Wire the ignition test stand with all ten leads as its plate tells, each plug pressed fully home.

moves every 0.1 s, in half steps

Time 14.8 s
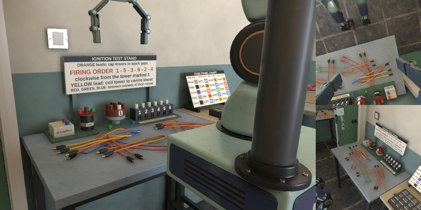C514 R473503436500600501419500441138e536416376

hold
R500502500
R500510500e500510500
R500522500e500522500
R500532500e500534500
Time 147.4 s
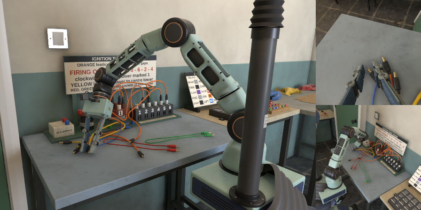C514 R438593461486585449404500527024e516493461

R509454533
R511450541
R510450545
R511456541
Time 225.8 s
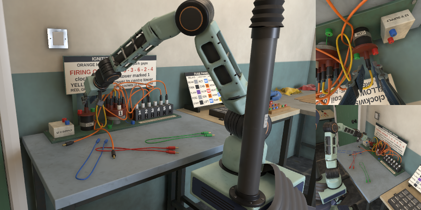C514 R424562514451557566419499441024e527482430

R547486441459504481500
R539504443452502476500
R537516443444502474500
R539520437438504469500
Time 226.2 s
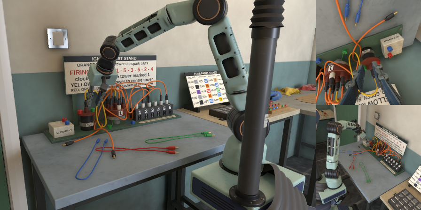C514 R433561503464582545417493445024e537477441

R542524431432506467500
R544532429431506464500
R546538429433506463500
R546544431433508461500
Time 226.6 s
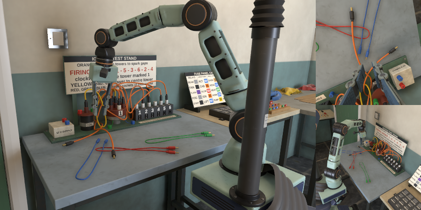C514 R443568488489599501412491453024e529481451

R545548435435508461500
R543548441441508463500
R536542449450506468500
R527532462462504473500
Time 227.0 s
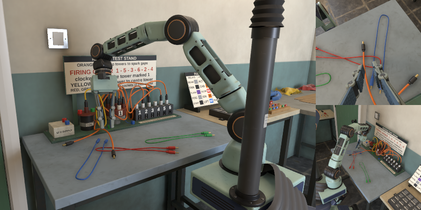C514 R452577476513591460408497462023e517492462

R516522475475502482500
R509510489487502491500
hold
R500500500500500500500
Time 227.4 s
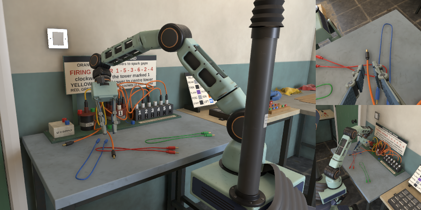C514 R454580472520584449407500463024e514496466

hold
R502504494502502502500
R510512481510506503500
R515522463518512505500
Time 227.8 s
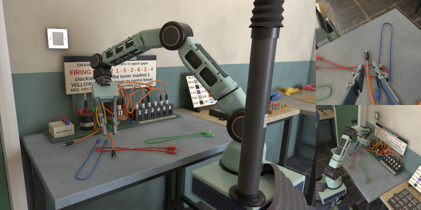C514 R455582471518586451406500465024e515494464

R522530448523516508500
R524534450521516508500
R517538461516512505500
R508540481508506503500
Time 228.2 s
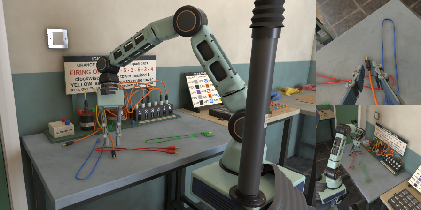C514 R459589461509592463403500475024e525484454

R503536490504502500500
R500526494
R500514498
hold
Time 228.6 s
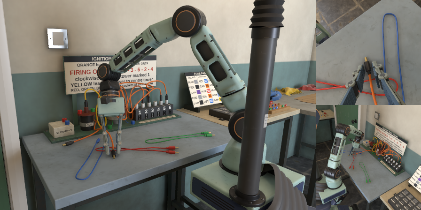C514 R460595459509593465403500476024e524485453

hold
R500500500500500500476
hold
hold
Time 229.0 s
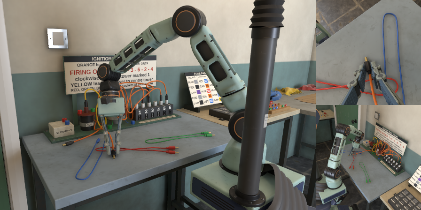C514 R460595459509593465403500476014e524485453

hold
hold
hold
hold
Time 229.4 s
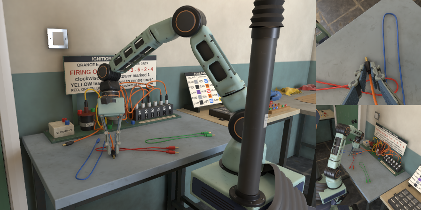C514 R460595459509593465403500476013e524485453

hold
R502478502
R503456508502500502500
R515444535511496511500
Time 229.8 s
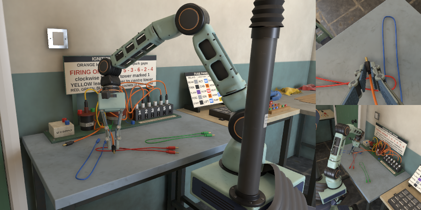C514 R460589461507594466403499475013e526483453

R527444564519492520500
R537448587526488524500
R542452604532486527500
R544456606534486527500
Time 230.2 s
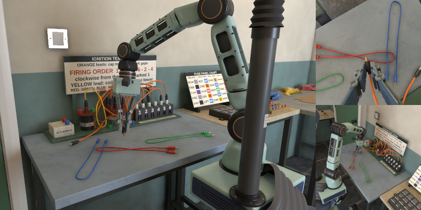C514 R468577480491599486407486465013e542476449

R545458610536486527500
R545460610536486525500
R545464610534488523500
R547468612534488521500
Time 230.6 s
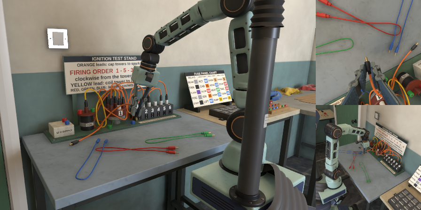C514 R479569504473596509415481452013e559471444

R547470612535488519500
R545472610535490519500
R545472610535490519500
R545470612535490519500
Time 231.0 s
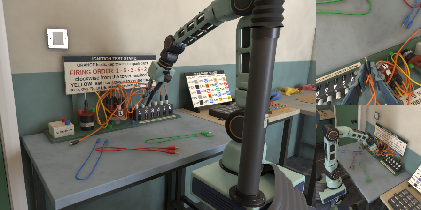C514 R489563528458586530422483440013e566471441

R543472610535490519500
R542472608535490517500
R542472604535492515500
R542472606535494515500
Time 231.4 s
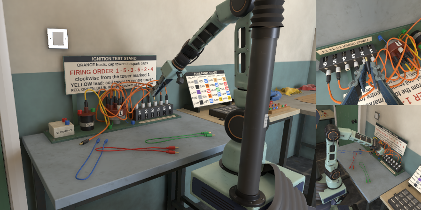C514 R498557552447571546428490431013e566471444

R542472608537494515500
R528488603533494513500
R509510595527496510500
R488530575517498507500
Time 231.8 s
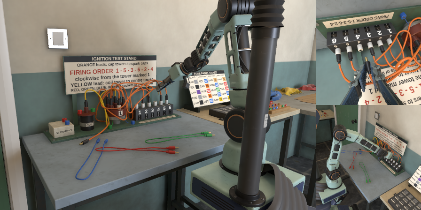C514 R503557573440557557431499428013e559473455

R474540554510500505500
R471540534
R474532520
R485518509
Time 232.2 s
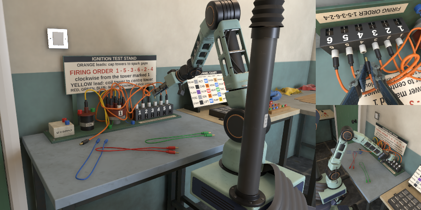C514 R498565579439554558431500427013e552477466

R494508504
hold
hold
R502504500
R506508502
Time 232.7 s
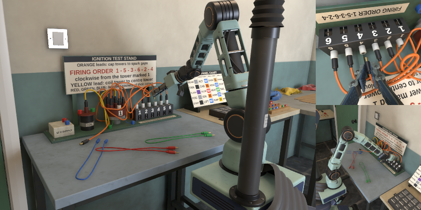C514 R498566580439554558431500427013e551478467

R506512502
R504514502e488506505
R500514502
R498514500
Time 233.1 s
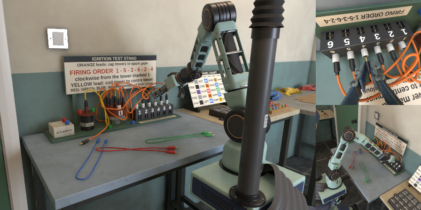C514 R499568580439554558431500427013e549479468

R504508498
R504508496498500498500
R498506496
R494504498
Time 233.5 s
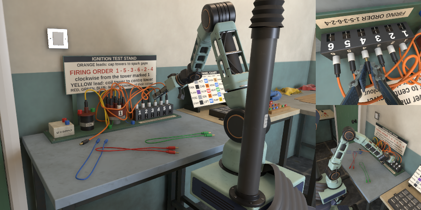C514 R499569580439554558431501428013e549479468

R494504502
R494506506
R500506506
R504506504
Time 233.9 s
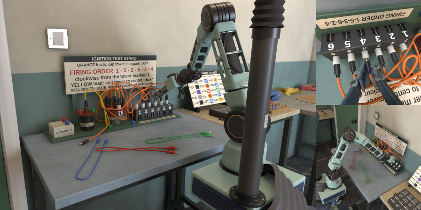C514 R499570580439555557431500427013e548479469

R502508502
R500510500498502498500
R498510500
hold
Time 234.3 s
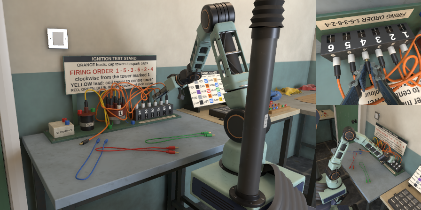C514 R499570580440555558431500428013e548479469

hold
R500508500
R498512500
R498516502496500498500
R498520502
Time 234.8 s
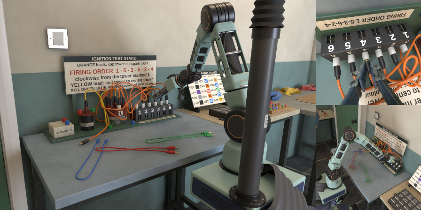C514 R499571580440555558431500428013e548480469

R498524500
R498528500
R498528502496500496500
R498528502
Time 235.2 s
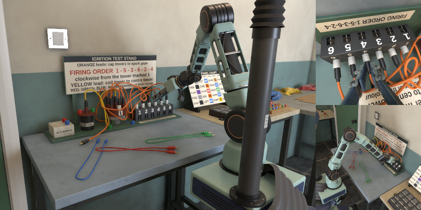C514 R499572580440555558431500428013e548480470

R498534502
R498538502
R498544502
R498548502
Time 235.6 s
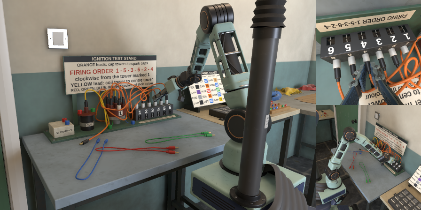C514 R499572580439554558431500428013e547480471

R498552502
R498506506498500500500
hold
R498506504498500498500
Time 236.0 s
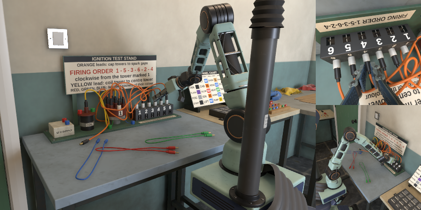C514 R499572580439554558431500427013e548480470

hold
hold
hold
R498502504
R498498504
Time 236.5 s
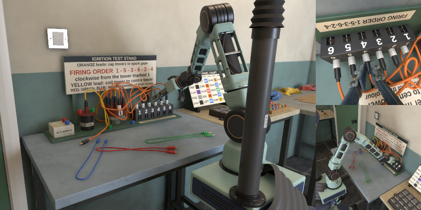C514 R499572580439554558431500427013e548480470

R498496504
hold
hold
R500500500500500500500
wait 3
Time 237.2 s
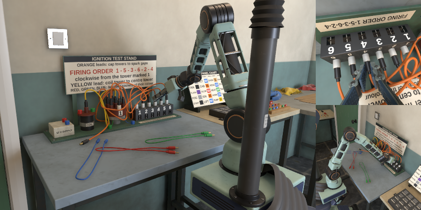C514 R499572580439555558431500427013e548480470

R500500500500500500510
R500500500500500500507
hold
hold
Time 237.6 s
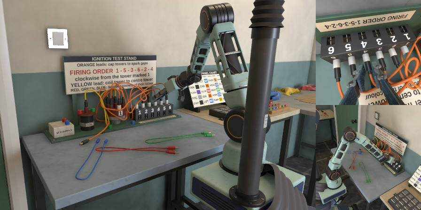C514 R499572580439555558431500427020e548480470

R504494496
R513482487500500502500
R520468472496502502503
R516462447486504503500
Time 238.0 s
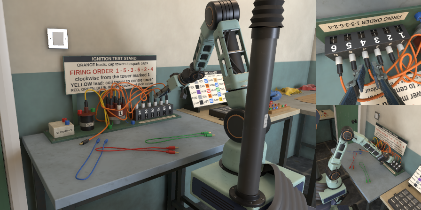C514 R502567576439555557430498428023e551478466

R500466426474506502500
R479478414462510503500
R463488413456512503500
R455492410454514500500
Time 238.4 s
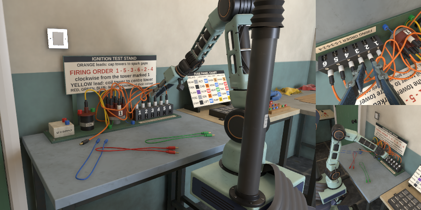C514 R497562558442568545425478438023e559473453

R457492410452516500500
R453494410452518498500
R449496406448522496500
R440498401444524496500
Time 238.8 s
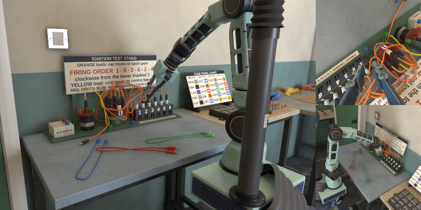C514 R486561538448581527417460461024e561472447

R431504402442528493500
R421514408441530491500
R413522413441530487500
R408528423443532485500e407526531
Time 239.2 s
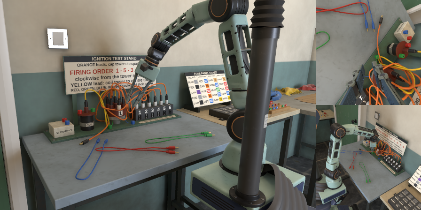C514 R469564518458591500409458499023e552473450

R405534430445532484500
R403540438447530482500
R402542446449530480500
R406542450454528478500
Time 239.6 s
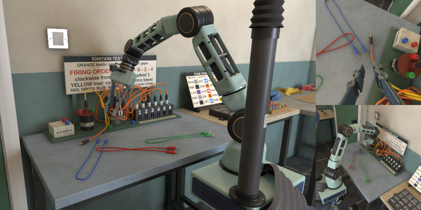C514 R448572505469591474408478534023e528484459

R417538457461524481500
R431532464467520483500
R452520476477516488500
R469514486487510493500
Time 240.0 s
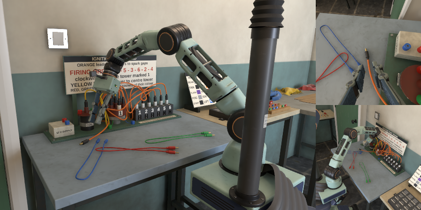C514 R434579499475587458413499549023e513497467

R485506493494504498500
hold
hold
hold
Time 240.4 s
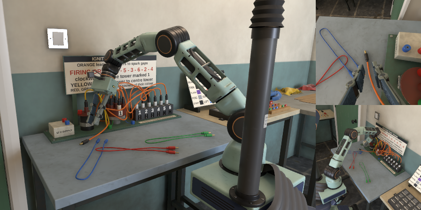C514 R433579498475587457413500549024e511499468

R495514486498502502500
R488528471
R483540459498502502500
R481544458496502504500
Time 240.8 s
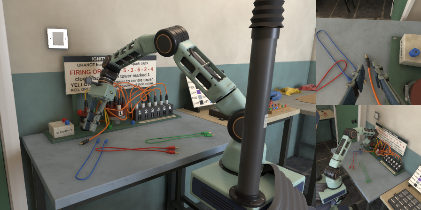C514 R430586491473585455414499551023e511499466

R486546469
R491542481
R495536488
R496530494
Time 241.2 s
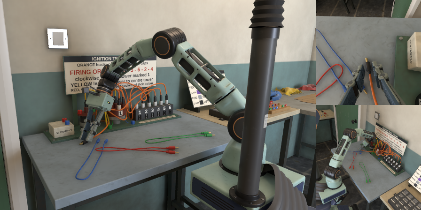C514 R429594487473585455414499551023e509501465

hold
R500504502
R500504502500500500476
hold
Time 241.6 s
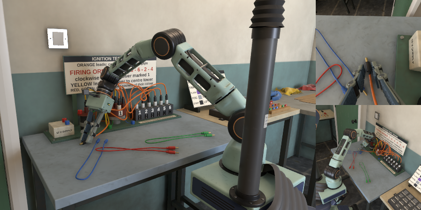C514 R429595487473585454414500551016e508501465

hold
hold
hold
hold
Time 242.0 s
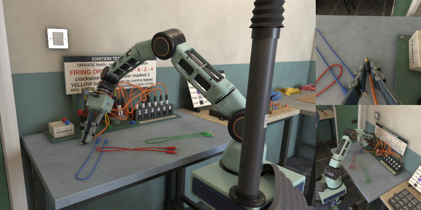C514 R429595487473585454414500551013e508501465

hold
hold
R502480502502500500500
R508456507506500500500e514478481
R531438518520494504500
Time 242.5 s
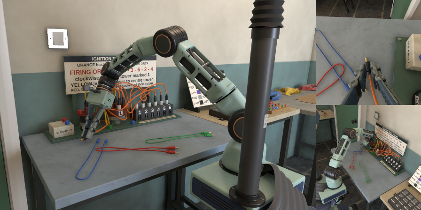C514 R430589488472586457414497550013e510499464

R556436532534488505500
R575436546546486506500
R584442553552482504500
R587446561558480503500
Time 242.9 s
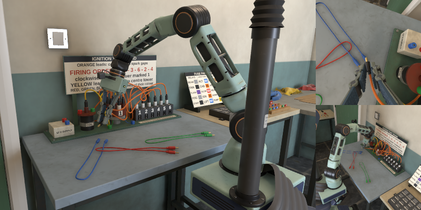C514 R446576498471595486409478535013e525484453

R587450569562478499500
R584458575567476495500
R578466582571476492500
R569474586573476490500
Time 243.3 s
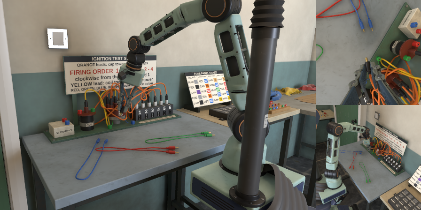C514 R464567515473592528405470504013e545474443

R560480585571478488500
R548488578565482485500e528494476
R541490571559486485500e502498470
R533490565555488484500e479504462
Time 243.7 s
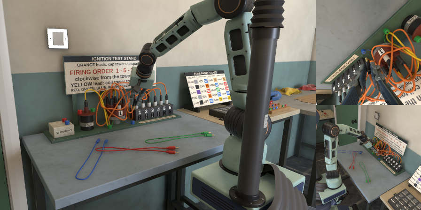C514 R474565530475574563403484480013e553472438

R531490569551490484500e448512450
R524490572547490486500e406530424
R511494569535494489500e391540433
R495498562e406540471
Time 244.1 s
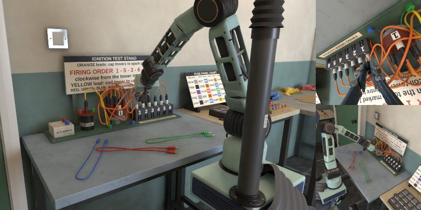C514 R478564544477556579404500472013e537477427

R489502557e437526509
R486500547e466514527
R489498543e478510530
R489498541e485506533
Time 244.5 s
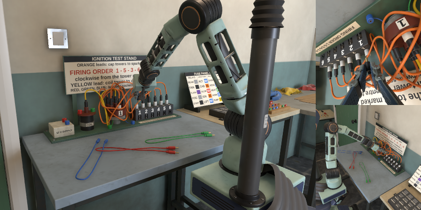C514 R475565554477556580404501472013e528481431

R491498537e490504531
R491498533e490504529
R494498526e492504519
R499498514e495504508
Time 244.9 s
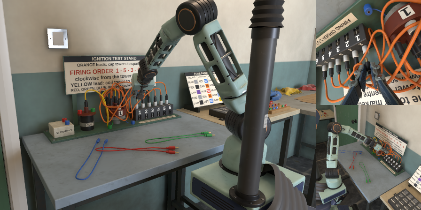C514 R473564560477556580404500472013e526482437

Re498502500
hold
hold
R500502504
R498508504
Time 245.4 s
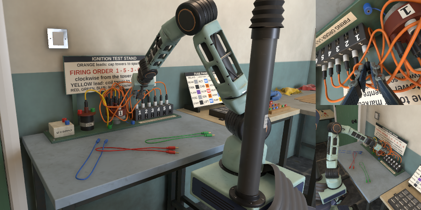C514 R473564560476556580404500471013e526482437

R496512504502500502500
R498516504
R498516502
R500516502498502500500
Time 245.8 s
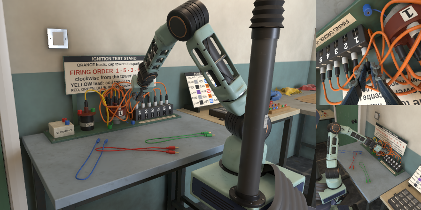C514 R472567561476555580404500471013e519486434

R500514500
R502512496
R498508496
R494506502
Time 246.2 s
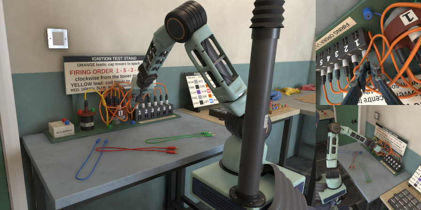C514 R472569560476555580404500472013e518487433

R495506508
R499508510
R501508510
R505510508
